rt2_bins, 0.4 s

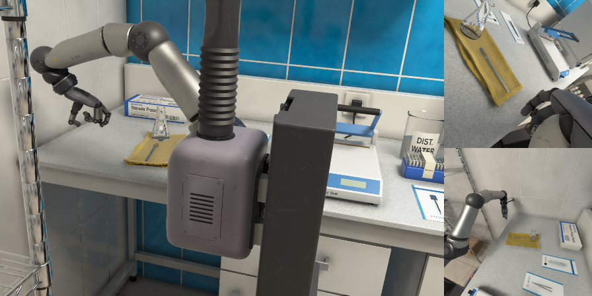R 470 -276 111, 0 0 -100, -93 -38 0, 31, tips 12 9 91, 13 70 92, 5 36 62, -8 34 55. Camera -132 692 481, 22 -91 -35, -96 -26 6

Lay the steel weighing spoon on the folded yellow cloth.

0 130 129 129 128 128 128 156 128 128 128 128 128 128 128 128 128 128 128 128
